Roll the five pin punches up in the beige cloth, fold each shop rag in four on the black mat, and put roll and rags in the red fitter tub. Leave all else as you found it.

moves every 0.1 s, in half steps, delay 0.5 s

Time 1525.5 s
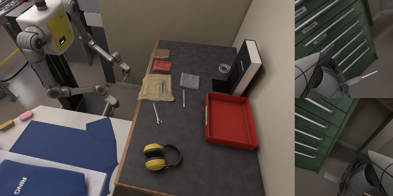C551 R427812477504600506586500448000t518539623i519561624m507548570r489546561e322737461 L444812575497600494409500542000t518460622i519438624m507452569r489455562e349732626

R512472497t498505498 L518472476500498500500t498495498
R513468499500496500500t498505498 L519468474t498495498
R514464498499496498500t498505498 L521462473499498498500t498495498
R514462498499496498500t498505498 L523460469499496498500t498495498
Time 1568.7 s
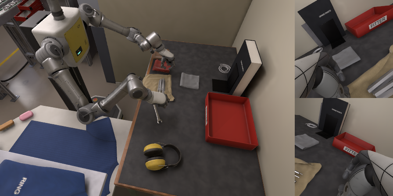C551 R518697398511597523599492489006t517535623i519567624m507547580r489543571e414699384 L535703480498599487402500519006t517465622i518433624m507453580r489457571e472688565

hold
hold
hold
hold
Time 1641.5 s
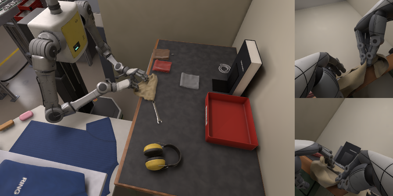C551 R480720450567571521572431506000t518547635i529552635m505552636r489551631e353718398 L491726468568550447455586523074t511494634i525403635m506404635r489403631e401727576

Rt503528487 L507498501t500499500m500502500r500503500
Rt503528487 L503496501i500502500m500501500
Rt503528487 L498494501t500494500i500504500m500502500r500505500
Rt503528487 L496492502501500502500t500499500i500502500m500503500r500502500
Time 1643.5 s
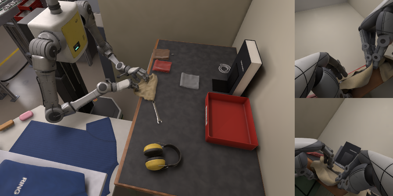C551 R480720450567571521572431506000t518547635i529552635m505552636r489551631e353718398 L493723469569549446456587522040t514476634i525421635m506417635r489421631e403726575

Rt503528487
Rt503528487 Lt500500501
Rt503528487 Lt500499500
Rt503528488 Lt500499500
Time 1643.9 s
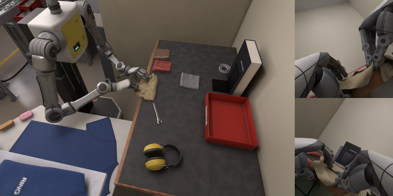C551 R480720450567571521572431506000t518547635i529552635m505552636r489551631e353718398 L494723469569549446456587522043t514479634i525420635m506419635r489419631e403726575

Rt503528488
Rt503528487
Rt503528487
Rt503528487
Rt503528487 Lr500501500
Rt503528488 L496498502r500503500
Rt503528488 L496496502t500494500i500503500m500502500r500505500
Rt503528487 L496494502t501487498i499507499m500504499
Rt503528487 L495494502t500501500i500500501m501500500r500501500
Rt503528487 Lt500500501i500501500m500502500r500502500
Rt503528487 L496496502499500498500t500499501i500503501m500504501r500503500
Rt503528488 L495496502t501496500i500506499r500505500
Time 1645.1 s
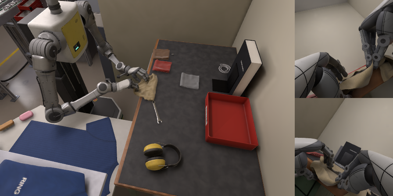C551 R480720450567571521572431506000t518547635i529552635m505552636r489551631e353718398 L493723469569549446456587522042t514478634i525420635m506420635r489422631e403726575

Rt503528488 L495496504499500498500t501494500i500506500m500505500r500505500
Rt503528487 L495496502t501495500i500506500m500506500r500505500
Rt503528487 L495496502499500498500
Rt503528487 L495496502498500496500t501496500i500505500m500505500r500504500
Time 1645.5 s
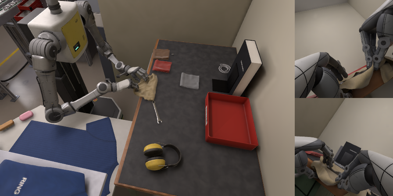C551 R480720450567571521572431506000t518547635i529552635m505552636r489551631e353718398 L493722469569548446456587522036t514475635i525423636m507423635r489425631e402726575

Rt503528487 L495496502t500498499i500502499m500501499r500504500
Rt503528488 L495498502497500499500t501491498i500506499m500503499r500505500
Rt503528488 L493498503497500497500t500499500i500502500m500502500r500502500
Rt503528487 Lt500498501i500503501m500504501r500504500
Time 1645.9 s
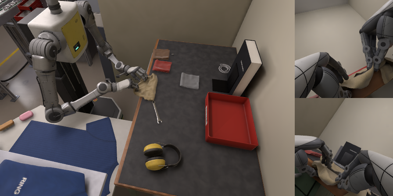C551 R480720450567571521572431506000t518547635i529552635m505552636r489551631e353718398 L492721469570547446457588522022t515469634i525431636m506430636r489431631e402726576

Rt503528487 L496500502499500498500t500499501i500504500m500504500r500505500
Rt503528487 L496500502499498498500t501497500i500505500m500505500r500505500
Rt503527487 L495500502t501495500i500506500m500505500r500506500
Rt503528488 L495502502499500498500t501496500i500505500m500505500r500506500
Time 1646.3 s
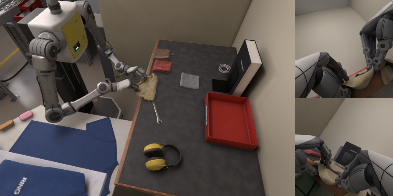C551 R480720450567571521572431506000t518547635i529552635m505553636r489551631e353718398 L491721470571545445459589520012t516463633i525436635m506433635r489436631e404726578

Rt503528488 L495502502498500496500t501496500i500506500m500505500r500506500
Rt503528488 Lt501496500i500506499m500505500r500505500
Rt503528487 Lt501495500i500506499m500505500
Rt503528487 Lm500506500
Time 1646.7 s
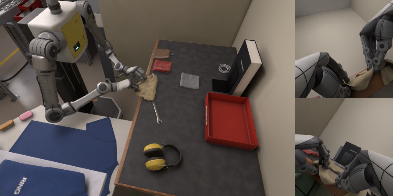C551 R480720450567571521572431506000t518547635i529552635m505552636r489551631e353718398 L491721470572544445460590519006t517461634i525440636m506438635r489441632e404726579

R498498501t503528487 Lt501495499i499503499m500503499
Rt503527487 Lt502484495i497509497m500506497r500505498
Rt503528488 Lt503474490i496514494m499509495r500506497
Rt503528488 Lt504470487i496517492m499511494r500507497
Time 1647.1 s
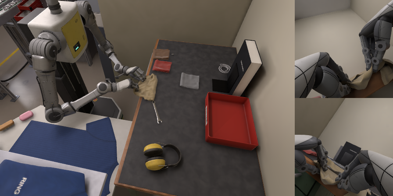C551 R480720450567571521572431506000t518547635i529552635m505552636r489551631e353718398 L490721470572542445461590518000t517459635i526445636m507443637r489445633e405725579

Rt503528488 Lt504470487
Rt503528487 Lt504471487r500505497
Rt503528487 Lt503471488r500505498
Rt503528487 Lt503472488
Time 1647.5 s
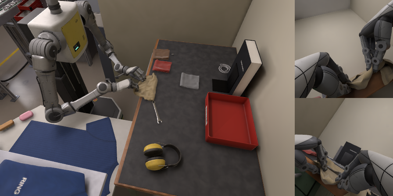C551 R480719450567571521572431506000t518547635i529552635m505552636r489551631e353718398 L490721470572542445462590519000t517459635i525445636m507443637r489446633e405725579

Rt503527487 Lt503478491i503516494m499506497r500502499
Rt503527488 Lt502483494i504513496m500504498
Rt503528488 Lt501489497i504510497m500503499r500501499
Rt503528488 Lt501490497r500501500
